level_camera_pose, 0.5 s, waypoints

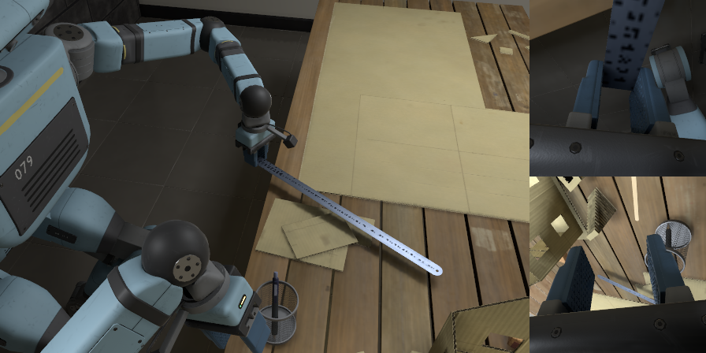R -30 578 298, 41 91 -11, -83 42 36, 50. L -20 777 897, 0 100 1, -66 0 -75, 27. Camera 823, 0 69 73, 100 0 0
R493645324541591489417542536050 L495694474500600501434500425027

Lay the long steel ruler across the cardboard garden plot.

L504696476501600500413501451001
